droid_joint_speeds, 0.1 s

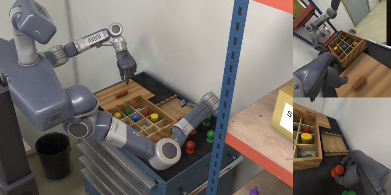R joints 42 66 -64 57 86 -71 -43, 617 -231 60, -5 10 -99, 65 76 4, 27, tips 15 17 124, 15 76 126, 6 43 74, -10 40 66, -21 39 60. L joints 33 71 -60 63 97 -98 -75, 532 153 128, 0 -3 -100, 22 97 -3, 18, tips 15 -24 124, 15 -70 125, 6 -43 74, -10 -40 66, -22 -39 59. Torso joints 686. Base. Camera -350 -1043 1090, 53 62 -58, 76 -65 0

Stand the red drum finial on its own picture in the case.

[-0.01, -0.03, 0.00, -0.02, -0.01, 0.03, -0.03, 0.71, 0.000, 0.000, 0.000, 0.000, 0.000, 0.000, 0.000, 0.000, 0.000, 0.000, 0.000, 0.000, 0.000, 0.000, 0.000, 0.00, 0.00, 0.00, 0.00, 0.00, 0.00, 0.00, 0.81, 0.000, 0.000, 0.000, 0.000, 0.000, 0.000, 0.000, 0.000, 0.000, 0.000, 0.000, 0.000, 0.000, 0.000, 0.000, 0.000, 0.000, 0.000, 0.00]
